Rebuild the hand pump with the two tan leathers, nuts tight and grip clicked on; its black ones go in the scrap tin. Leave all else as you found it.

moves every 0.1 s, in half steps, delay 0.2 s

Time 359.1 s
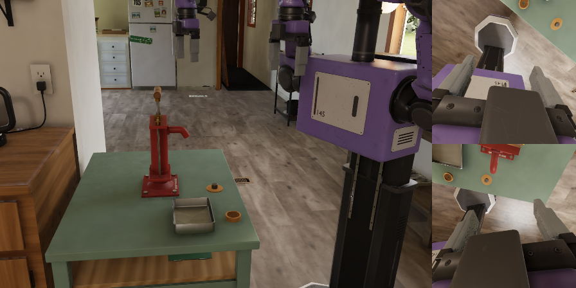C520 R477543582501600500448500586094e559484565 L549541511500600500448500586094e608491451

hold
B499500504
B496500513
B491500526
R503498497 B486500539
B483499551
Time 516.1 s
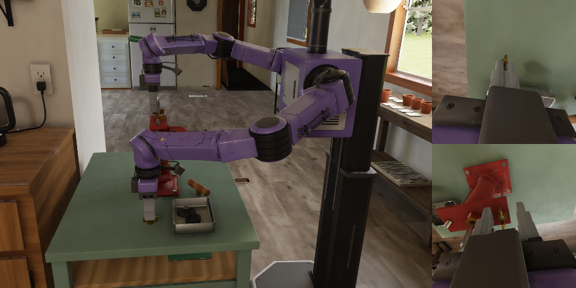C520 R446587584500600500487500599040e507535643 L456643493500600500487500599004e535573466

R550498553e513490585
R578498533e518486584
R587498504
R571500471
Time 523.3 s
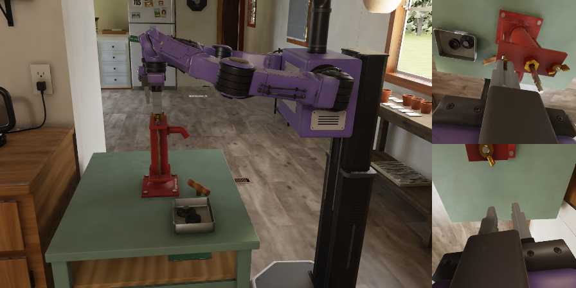C520 R444585603500600500405500469026e506548655 L455582555500600500487500599004e514542498

R500510513500454500500
R499508510500466500500 L500500500
hold
hold
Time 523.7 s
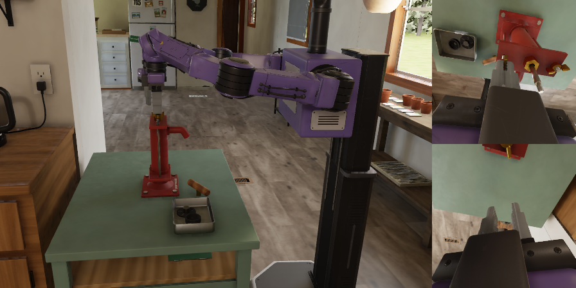C520 R443587605500600500416500445026e507551656 L455582555500600500487500599004e514542498

hold
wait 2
L500502500
L500506500
L500512500
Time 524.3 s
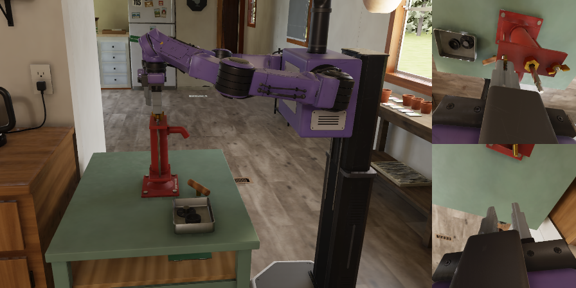C520 R443587605500600500420500440026e507552657 L455582555500600500487500599004e514542498

L500514500
L500516500
L500516500499498502500
L500516500
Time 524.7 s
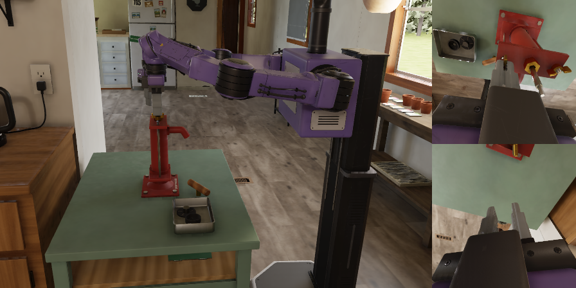C520 R443587605500600500420500440026e507552657 L455584555500600500487500599004e514543498

L500514500
L500514500500500500500
L500512500
hold
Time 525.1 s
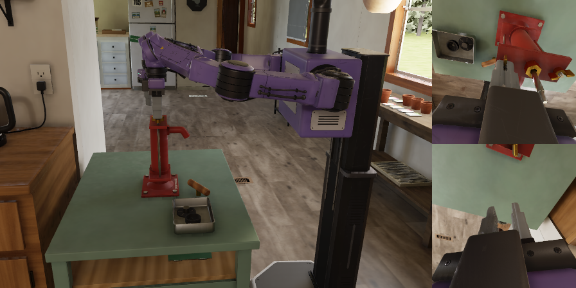C520 R443587605500600500420500440026e507552657 L455586555499600499486501599004e514544497

hold
hold
R500500500 L500500500
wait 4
L500500500500500500536
hold
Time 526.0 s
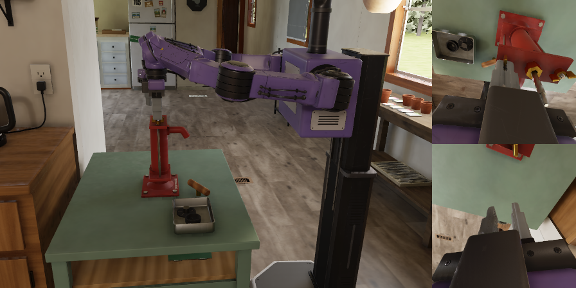C520 R443587605500600500420500440026e507552657 L455587555500600499486501599004e514545497

hold
hold
L516500495
L547500486
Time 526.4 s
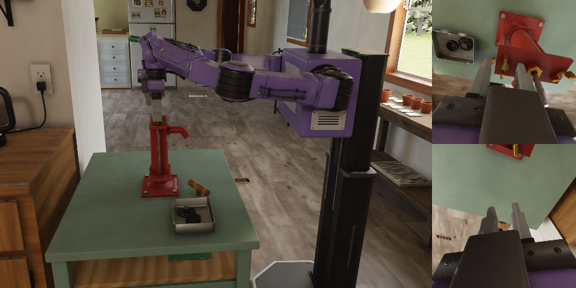C520 R443587605500600500420500440026e507552657 L455587555500600499486501599040e514545497

L559502469
L550502452503500499500e523504432
L516502442e517510451
L473500442e508510477
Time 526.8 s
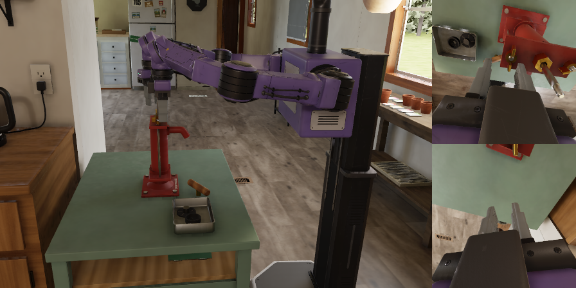C520 R443587605500600500420500440026e507552657 L461587553499600499487501599040e516544492

L439502456e494508513
L416500480498500499500e478508554
L418502510
L442502540
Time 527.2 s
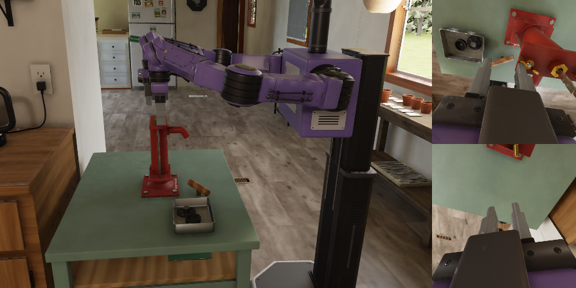C520 R444587605500600500420500441026e507552657 L457587545500600501487499599040e518545487

L485502556
L531500559
L564500543e508496475
L585500518e516498446
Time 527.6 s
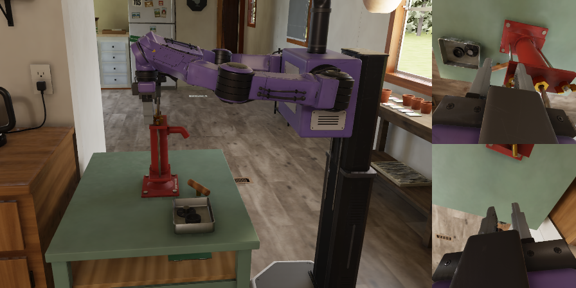C520 R443587605500600500420500440026e507552657 L449588550501600499487501599039e514545497

L582500490
L560500461
L519500445
L473500442e507508479
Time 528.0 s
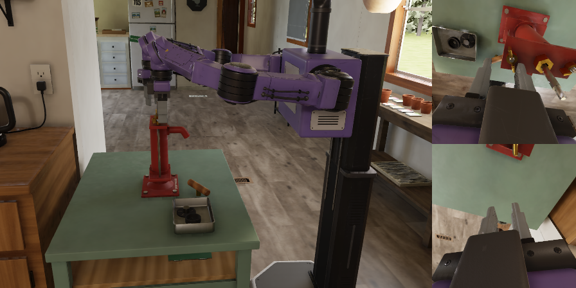C520 R443587605500600500420500440026e507552657 L461588553499600500487500599040e516545492

L437502455e493512515
L414502479e478508554
L418502510e476506570
L444502540e477500574
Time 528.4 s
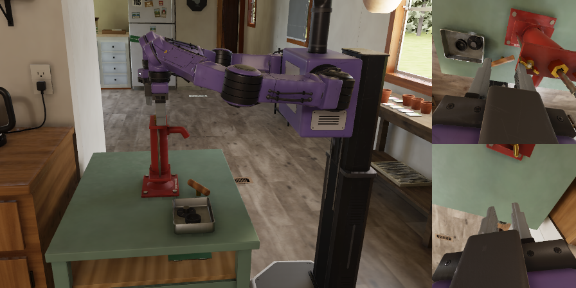C520 R444587605500600500420500441026e507552657 L457588545500600500487500599040e517545487

L485502556e488500549
L529500558e496494518
L563500545e508496477
L584500520e515496448
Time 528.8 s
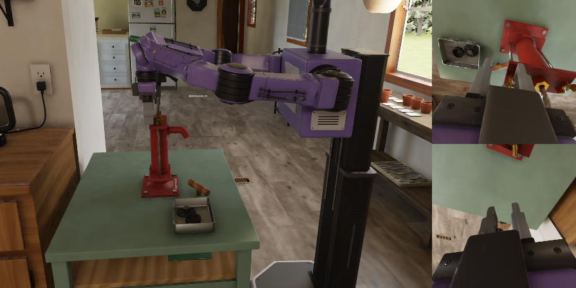C520 R443587605500600500420500440026e507552657 L449588550500600499487501599039e514546497

L582500490
L558498459
L519500445
L473500442
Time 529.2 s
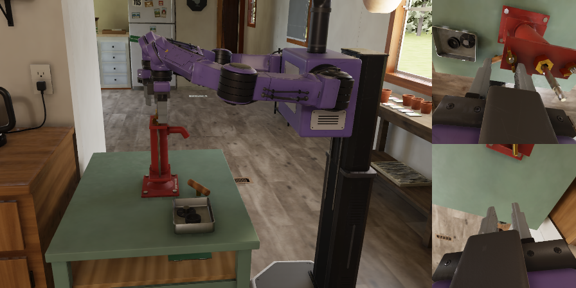C520 R443587605500600500420500440026e507552657 L461588553499600500487500599040e515545492

L437502455e493510515
L414500479e481508550
L419500508e474510571
L442502540
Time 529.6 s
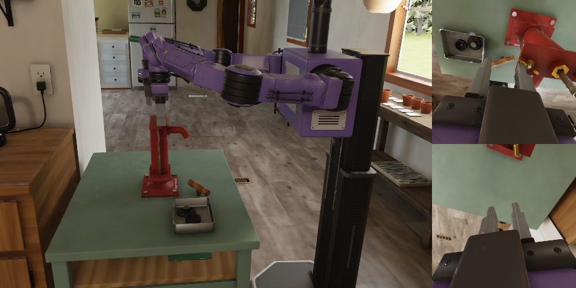C520 R444587605500600500420500441026e507552657 L457588545500600500487500599040e517545487

L486502554
L531500553
L549500542
L540500532
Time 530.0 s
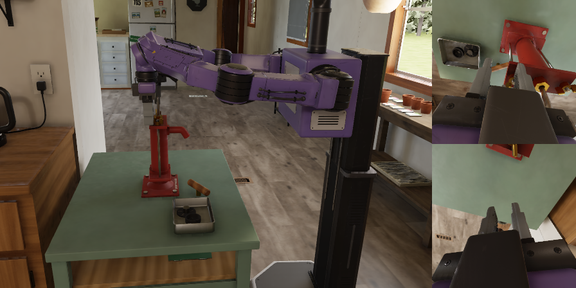C520 R443587605500600500420500440026e507552657 L449588550501600499487501599039e514546497

L523500527
L509500516
hold
hold
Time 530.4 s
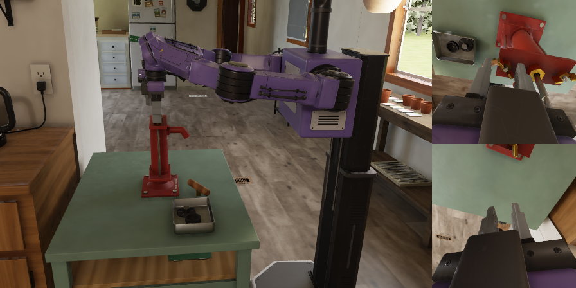C520 R443587605500600500420500440026e507552657 L455588555500600499487500599040e514545496

hold
hold
hold
hold
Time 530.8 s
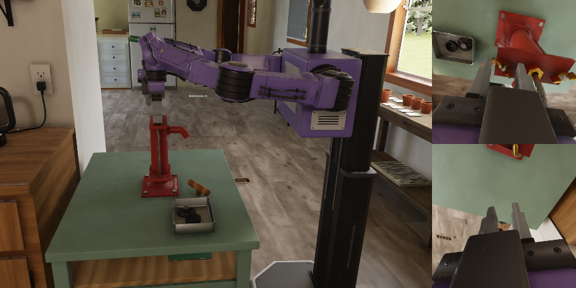C520 R443587605500600500420500440026e507552657 L455588555500600500487500599040e514545497

hold
hold
L500498500500500500460
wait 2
L502500501
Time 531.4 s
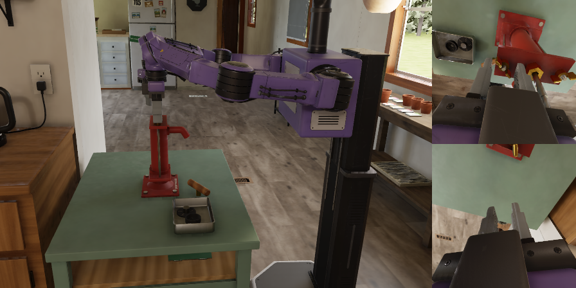C520 R443587605500600500420500440026e507552657 L455588555500600500487500599025e514545497

L502500501500506500500e497512501
L502500501500538500500
L502500501500576500500
L500500500500608500500e496530505
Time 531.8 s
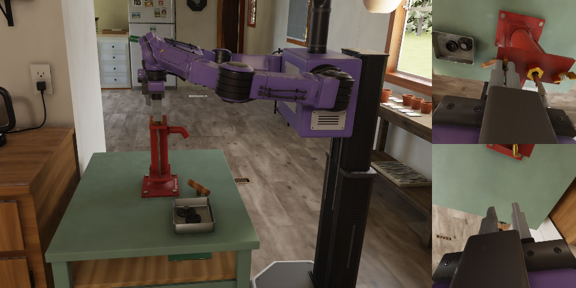C520 R443587605500600500420500440026e507552657 L455588555500600500488500599007e514545497

L500500500500616500500
L500500500500594500500
L500500500500564500500e496520505
L497500501500538500500
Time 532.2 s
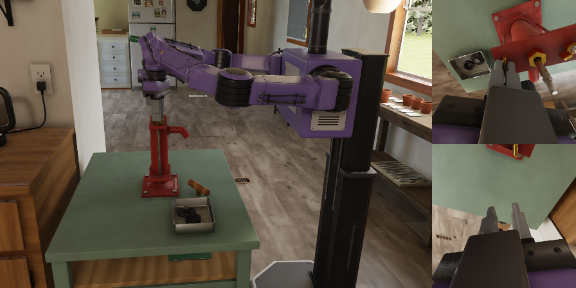C520 R443587605500600500420500440026e507552657 L455588555500600500541500591007e514549497

L497500501500526500500
L497500501500522500500
L497500501500524500500
L497500501500534500500
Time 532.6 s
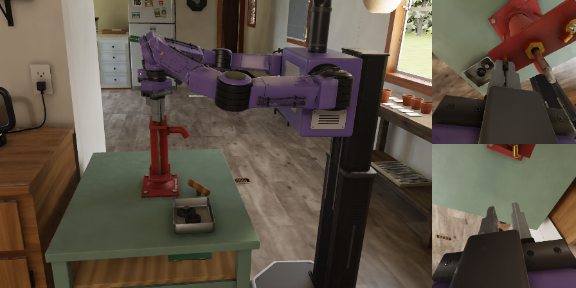C520 R443587605500600500420500440026e507552657 L455588555500600500561500579007e513551498

L497500501500544500500e499516504
L497500501502544501500
L497500503502536501500
L497500503501528503500
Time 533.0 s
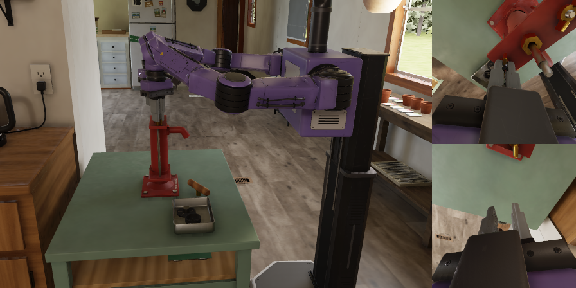C520 R443587605500600500420500440026e507552657 L455588555501600499575500566007e513552498

L499500504501524503500
L499500504502522501500
L499500504500524500500
L499500504500534500500
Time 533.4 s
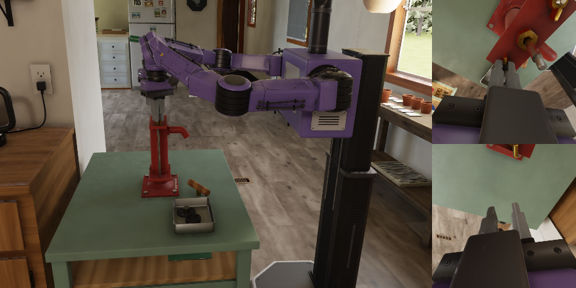C520 R443587605500600500420500440026e507552657 L455588555500600500585500553007e513554498

L499500504500546500500e500518506
L499500504502556501500
L498500506502562501500
L498500506502564501500
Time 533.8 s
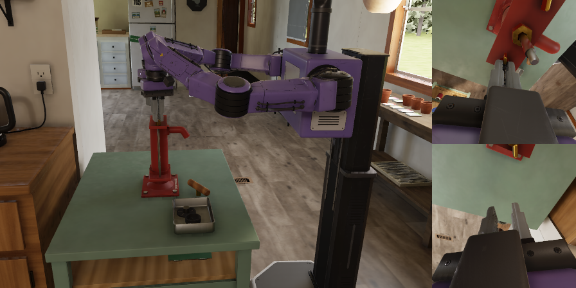C520 R443587605500600500420500440026e507552657 L455588555500600499593500536007e513555499

L498500506502562501500
L500500506502552501500e500504500
L499500508502540501500
L499500508500530500500
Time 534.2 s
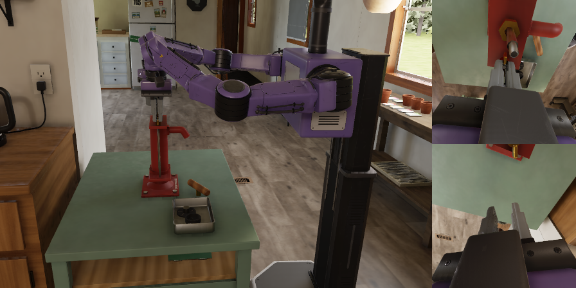C520 R443587605500600500420500440026e507552657 L455588554500600499600500504007e513558500

L501500509500524500500
L501500509502522501500
L501500509503522499500
L501500509503524499500e501496498
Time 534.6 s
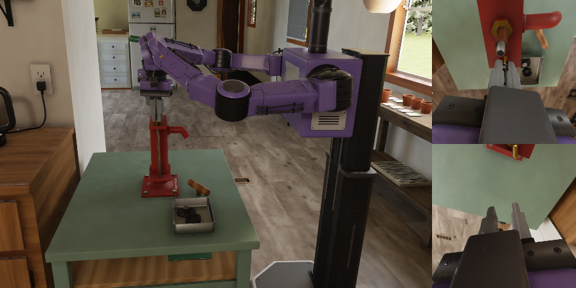C520 R443587605500600500420500440026e507552657 L455588554500600499599500487007e513558500

L501500503500498500500e501500498
hold
hold
hold
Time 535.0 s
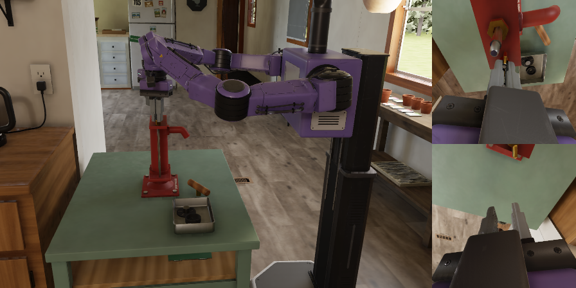C520 R443587605500600500420500440026e507552657 L455588554500600499598500481007e513558499

hold
L500500500500500500500
hold
hold
hold
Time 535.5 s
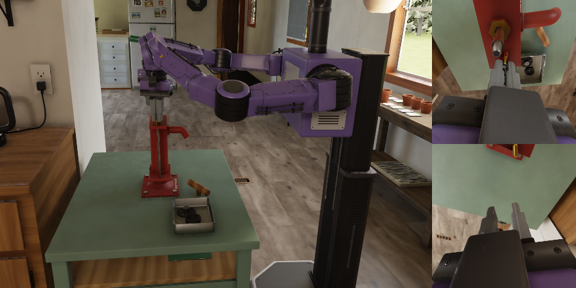C520 R443587605500600500420500441026e507552657 L455588554499600499599500483007e513558499

L500500500500500500519
hold
hold
hold
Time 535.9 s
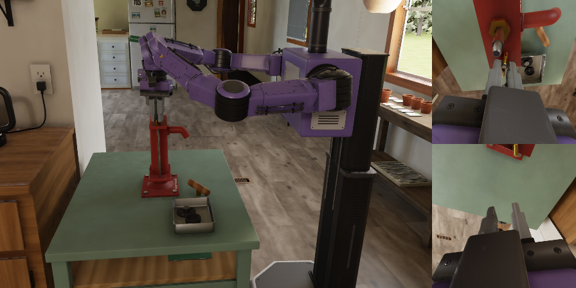C520 R443587605500600500420500441026e507552657 L455588554499600499599500483025e513558499

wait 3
R503494491 L502484501500498500500
R507484473 L506458502
R513472449 L519442500500492500500
R521464427 L541442497500486500500e508444469
R528466412 L570468494500476500500
